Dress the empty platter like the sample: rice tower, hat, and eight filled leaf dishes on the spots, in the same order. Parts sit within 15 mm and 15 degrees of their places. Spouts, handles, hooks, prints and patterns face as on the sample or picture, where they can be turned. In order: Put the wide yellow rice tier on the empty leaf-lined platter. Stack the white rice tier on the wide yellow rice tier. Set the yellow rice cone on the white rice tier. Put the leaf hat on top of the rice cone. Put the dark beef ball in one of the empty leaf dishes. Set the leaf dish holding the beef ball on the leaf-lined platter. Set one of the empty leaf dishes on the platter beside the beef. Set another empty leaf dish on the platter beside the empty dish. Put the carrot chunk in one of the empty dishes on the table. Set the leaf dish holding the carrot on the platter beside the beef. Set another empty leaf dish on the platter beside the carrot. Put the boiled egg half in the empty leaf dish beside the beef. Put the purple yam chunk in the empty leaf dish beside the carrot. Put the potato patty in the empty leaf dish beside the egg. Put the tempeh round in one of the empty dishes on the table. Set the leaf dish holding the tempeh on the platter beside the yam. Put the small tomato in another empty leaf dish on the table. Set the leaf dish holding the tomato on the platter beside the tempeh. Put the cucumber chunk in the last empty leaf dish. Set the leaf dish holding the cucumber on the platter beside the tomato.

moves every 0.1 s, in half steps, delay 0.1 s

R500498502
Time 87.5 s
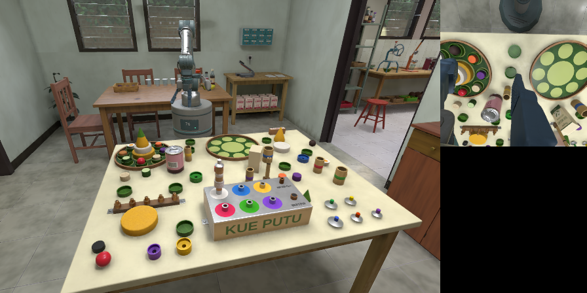C527 R455609595500600501600500495090e448501680

R504500504500498500500
R510502509500496500500
R523500517500490502500
R537496526502484502480
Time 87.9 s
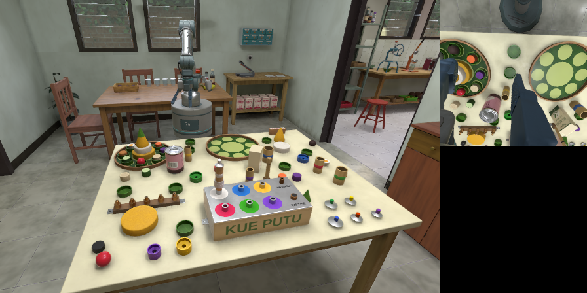C527 R456609596500600501600500497090e449501680

R548492533502480504500
R550490533502478504500
R540490528502480502500
R527492520502488500500
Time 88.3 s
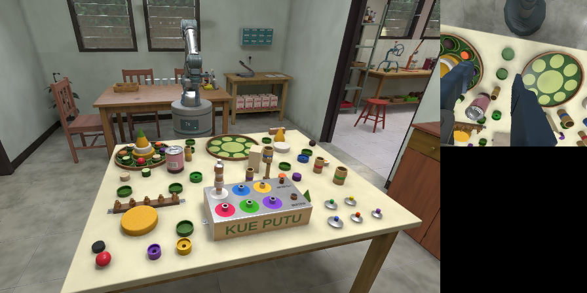C527 R466608601497600502599503512070e452500683

R513494511500494500500
hold
hold
hold
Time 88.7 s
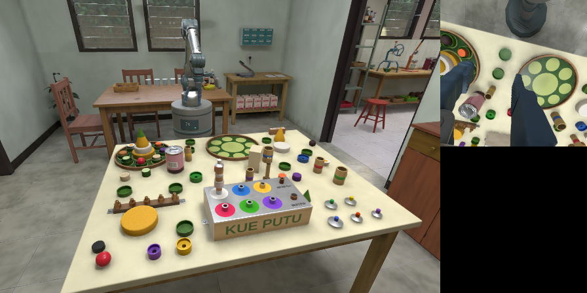C527 R469608603496600502599504516070e453499685

hold
hold
R498496504
hold
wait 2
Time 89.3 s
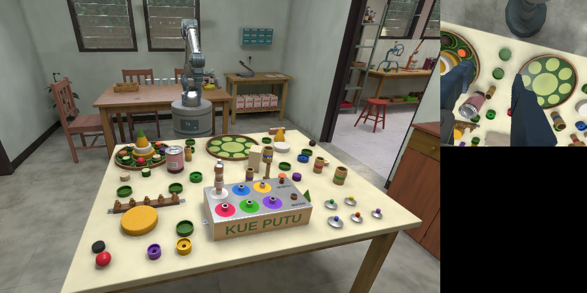C527 R469607603496600502599503516070e452499685

hold
B502497500
B504491500
B507485500
B510479500
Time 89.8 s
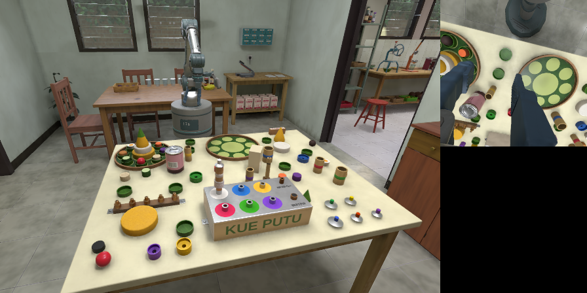C527 R467607602496600502599504516070e449499684

B513473500
B515467500
B517462500
B520457500
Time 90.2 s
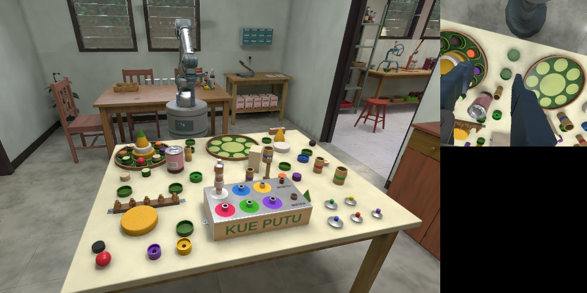C527 R457607598496600502599503516070e440499680

B522452500
B524447500
B526444499
B528440499
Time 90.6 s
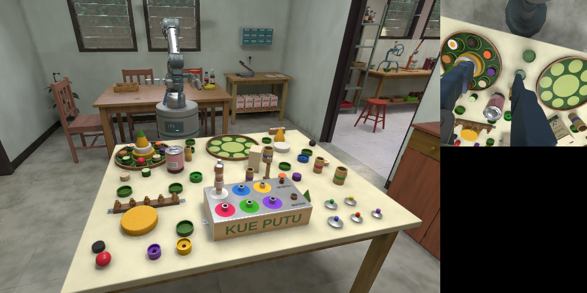C527 R437608591496600502599503516070e420499673

B529437500
B530435500
B531433500
B532431500
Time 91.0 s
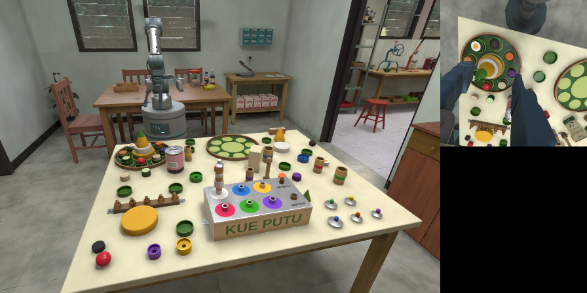C527 R410607580496600502599503516070e394499662

B532430500
B532430499
B532431499
B532431500
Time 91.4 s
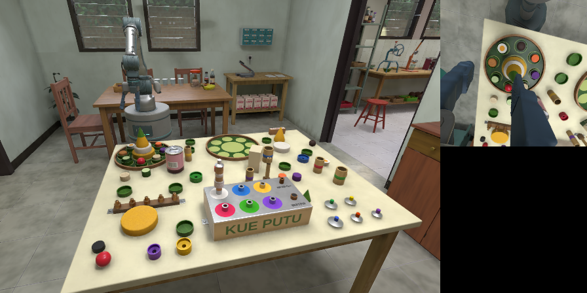C527 R380607569496600502599503516070e364499651

B531432500
B531434500
B530437500
B528440500
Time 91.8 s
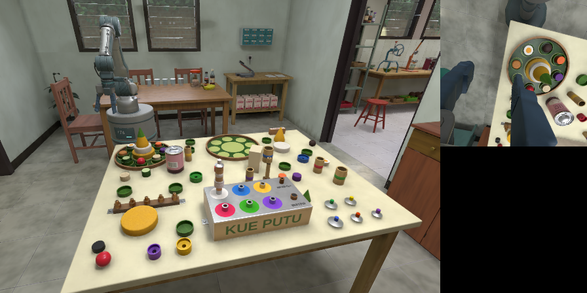C527 R351607557496600502599503516070e336499639

B526443500
B524446500
B523450500
B521455500
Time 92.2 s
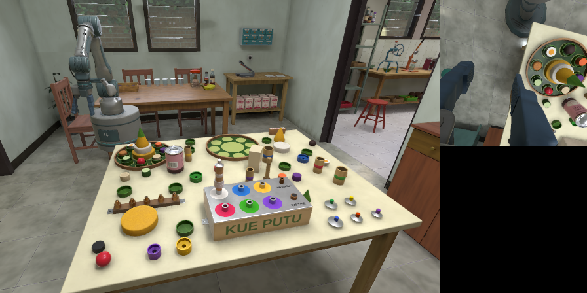C527 R327607548496600502599503516070e311499630

B519461500
B516466500
B513471499
B510477499
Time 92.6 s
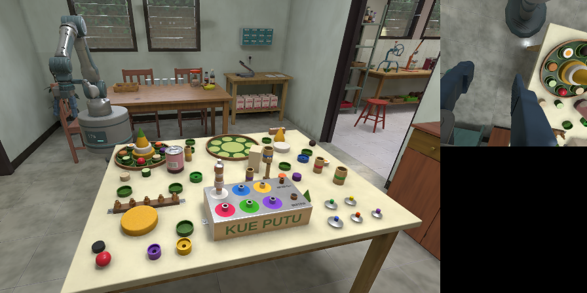C527 R309607541497600502599503516070e293499623

B508483500
B505489500
B503495500
B506496500
